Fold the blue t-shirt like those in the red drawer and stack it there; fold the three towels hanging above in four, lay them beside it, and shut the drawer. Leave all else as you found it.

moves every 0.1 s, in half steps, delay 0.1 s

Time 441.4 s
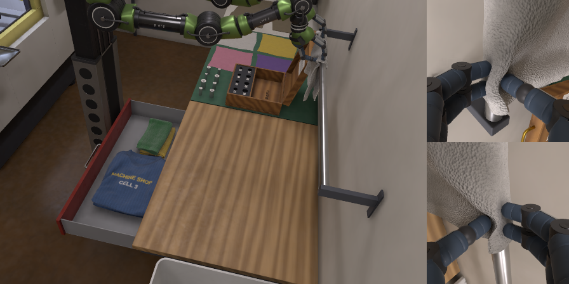C545 R621686561575564483563423487010t500484644i512512646m488512646e511670570 L630687605573567484435575514009t500512643i512486645m488485646e527667643

hold
hold
Lm500507498
hold
Lt500495499
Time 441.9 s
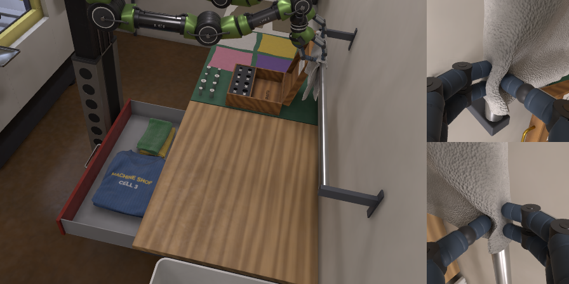C545 R621686561575564483563423487010t500484644i512512646m488512646e511670570 L630687605573567484435575514009t500512643i512486645m488486646e527667643

hold
hold
Lm500507498
Li500505498
hold
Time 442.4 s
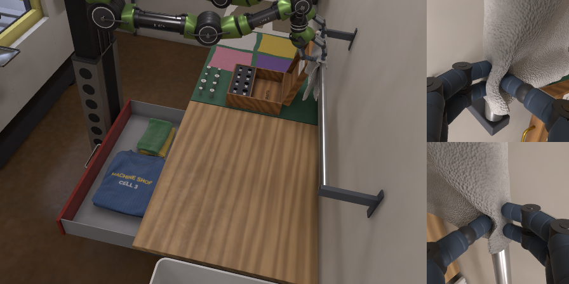C545 R621686561575564483563423487010t500484644i512512646m488512646e511670570 L630687605573567484435575514009t500511643i512486645m488486646e527667643

hold
hold
hold
hold
hold
hold
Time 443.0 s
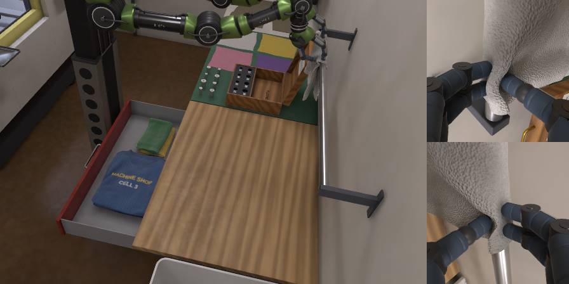C545 R621686561575564483563423487010t500484644i512512646m488512646e511670570 L630687605573567484435575514008t500512643i512486645m488486646e527667643

hold
hold
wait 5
R502510500t500509497i500491497m500491497 L504508501t500492497i500507498m500509497
R500508500t500517493i500485494m500485494 L502506502t500485493i500513495m500515494
R498506500t500520490i500483492m500483492 L500504502t500482491i500516494m500518493
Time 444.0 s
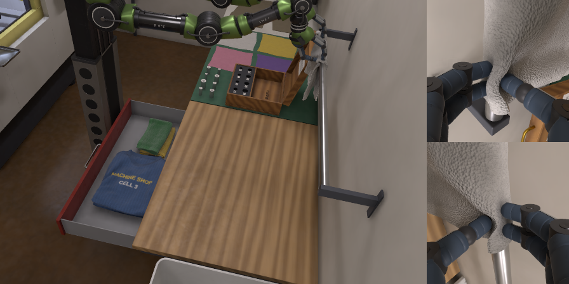C545 R621686561575564483563423487008t500486643i512511646m488511645e511670570 L630686605573567484435575514007t500511643i512487645m488487646e527667643

R498506500t500517492i500484493m500483493 L498504502t500483491m500517493
R498504500 L496502503i500515494m500517493
R496502501 L495502503t500484492
R494502501500500498500 L494500501500500498500
R490502502499500494500t500516492 L492500502499500494500
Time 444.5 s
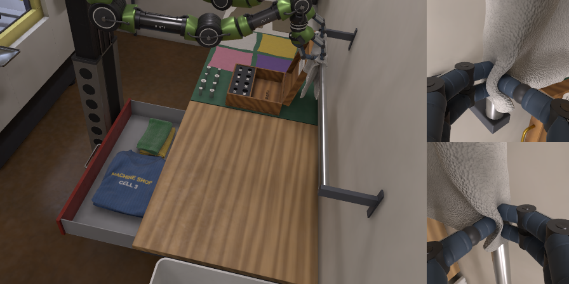C545 R621686561575564483563423487001t500490642i512507644m488509645e511671570 L630686605573567484435575514002t500508641i512488645m488489645e527669643

R490500502498500490500 L490498502498500490500i500515494
R488498502498500488500i500486493 L488496502498500488500
R488496502498500488500 L488496502498500488500
R488494502498500488500 L488494502498500488500
R488494502498500488500 L489494504498500488500m500516493
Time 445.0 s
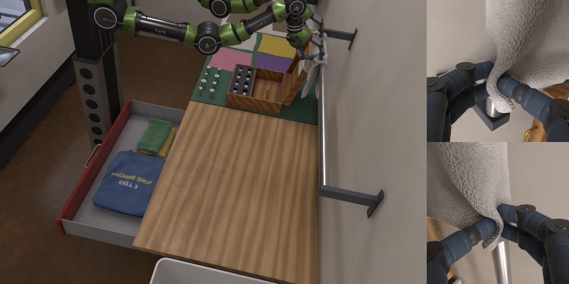C545 R620686561579559483558419488001t500490642i512507644m488508645e510680570 L629686605577561483440579513001t500507641i512489645m488490645e526677643

R488494502498500488500 L489494504497500486500
R488494502497500486500 L488494502497500486500t500484492i500515493
R488494502498500488500 L488494502498500488500
Rm500483492 L490496502498500492500
hold
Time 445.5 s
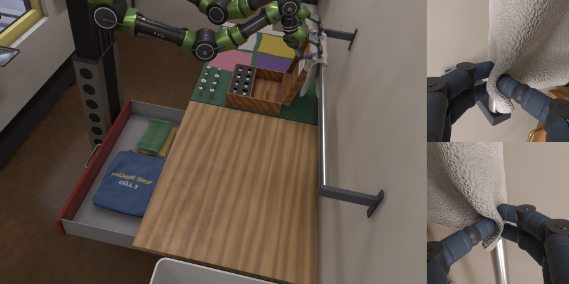C545 R618685562584552482551414489001t500490642i512507644m488508645e508688571 L627684606582554482447584511000t500507641i512489645m488490645e524686643

R496498501500500498500
hold
L496498501
hold
hold
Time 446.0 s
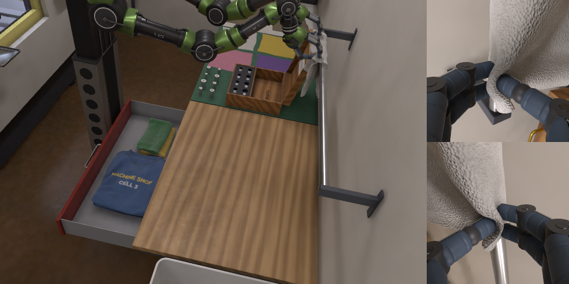C545 R618684562584551482550414489001t500490642i512507644m488508645e508689571 L627684606583553482448585511000t500507641i512489645m488490645e523687643

hold
R498498498 L500498500
hold
hold
R498498500
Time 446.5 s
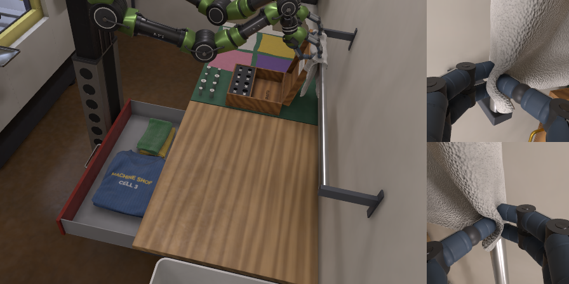C545 R618684561584551482550414489001t500490642i512507644m488508645e508689571 L627684606583553482448585511000t500507641i512489645m488490645e523687643

hold
hold
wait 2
R486492503499500494500 L488492502499500494500
R477486505497500486500 L477486505497500486500
R459478509496498478500 L461478508495500477500
